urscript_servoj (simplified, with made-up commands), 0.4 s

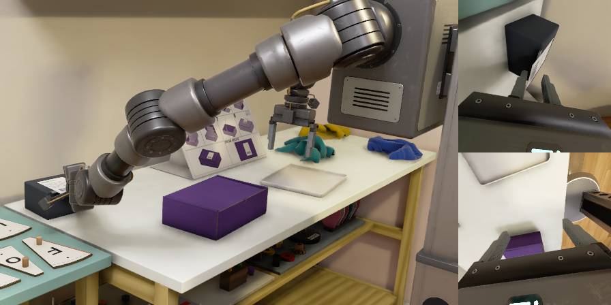R joints 86 40 -104 119 -71 -9 74, 430 -228 961, -1 10 -99, -100 -7 0, 108. L joints 59 30 -115 44 30 11 12, 755 278 885, 80 -51 -31, 34 -4 94, 30. Torso joints 844. Camera -382 1250 1390, 55 -80 -26, -81 -58 6
right: servoj([1.5081, 0.6908, -1.8196, 2.0838, -1.2393, -0.1554, 1.2922])
right: rq_move(4)
left: servoj([1.0270, 0.5234, -2.0064, 0.7624, 0.5318, 0.1958, 0.2163])
left: rq_move(186)
set_torso([0.844])

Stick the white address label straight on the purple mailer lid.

right: servoj([1.5079, 0.6900, -1.8196, 2.0823, -1.2394, -0.1548, 1.2916])
left: servoj([1.0262, 0.5221, -2.0057, 0.7593, 0.5315, 0.1973, 0.2172])
left: rq_move(254)
